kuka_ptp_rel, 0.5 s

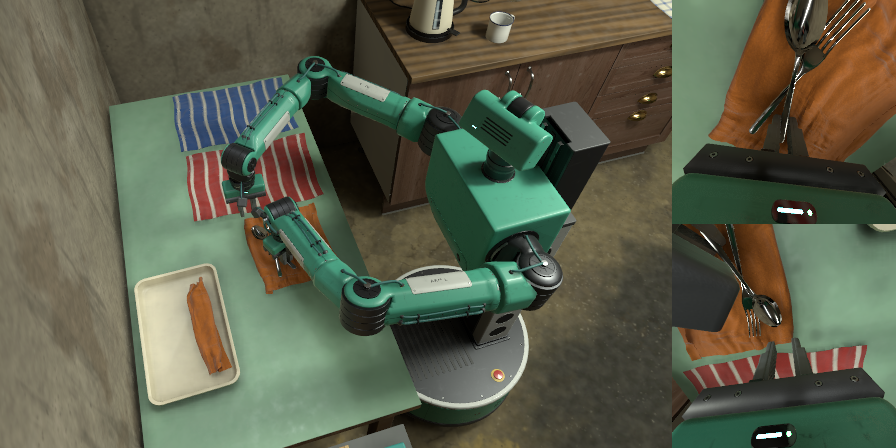R joints 98 48 -97 93 96 -87 -44, 632 -283 872, 0 2 -100, 100 -2 0, 23. L joints 98 -1 -105 80 101 -76 14, 562 -129 817, -1 -1 -100, -90 -43 1, 11. Torso joints 498. Base. Camera 721 729 2139, -20 -56 -80, -95 31 2

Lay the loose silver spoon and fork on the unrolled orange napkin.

L: PTP_REL {A1 1.64, A2 -0.07, A3 0.38, A4 -0.45, A5 1.77, A6 -1.07, A7 -1.93}
L: GRIP(5.8)
